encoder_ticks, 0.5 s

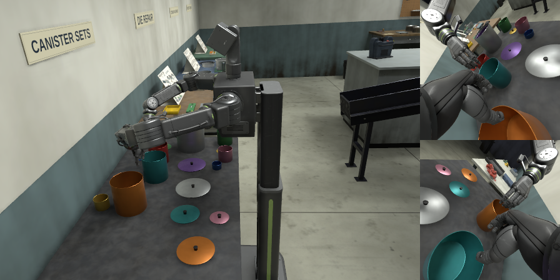R joints 82 48 -99 96 112 -49 -55, 498 -129 233, 5 0 -100, 0 100 0, 53, tips 13 7 104, 18 72 106, 4 72 105, -10 73 102, -22 70 93. L joints 89 39 -108 96 115 -40 -51, 498 68 231, 5 -1 -100, 1 100 -1, 52, tips 13 -7 104, 18 -72 106, 3 -72 105, -10 -72 102, -22 -71 91. Torso joints 837. Base. Camera 14 1325 908, 11 -90 -41, -99 -9 -5
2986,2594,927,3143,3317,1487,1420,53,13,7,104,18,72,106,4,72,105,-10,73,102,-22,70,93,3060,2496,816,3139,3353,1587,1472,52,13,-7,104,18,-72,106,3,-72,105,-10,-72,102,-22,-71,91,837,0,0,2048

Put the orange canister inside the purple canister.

2975,2392,866,3068,3147,1651,1581,38,13,12,104,18,66,106,4,65,105,-10,67,102,-23,74,91,2987,2623,847,3089,3370,1602,1240,36,13,-13,104,18,-66,105,3,-65,105,-11,-66,102,-23,-68,92,837,0,0,2048
